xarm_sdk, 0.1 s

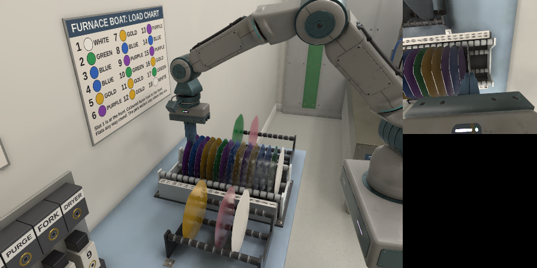R 631 -17 156, 0 0 -100, 99 -16 0, 0. Base. Camera 404 749 572, 22 -87 -44, -97 -22 -5
arm.set_servo_cartesian([630.6, -17.4, 156.3, 180.0, -0.2, 80.7])
arm.set_gripper_position(0)
base.move(0.0, 0.0, 0.0)

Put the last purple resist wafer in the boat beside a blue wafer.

arm.set_servo_cartesian([630.1, -18.3, 153.1, 179.9, -0.2, 80.7])
base.move(0.2, 0.0, 0.0)
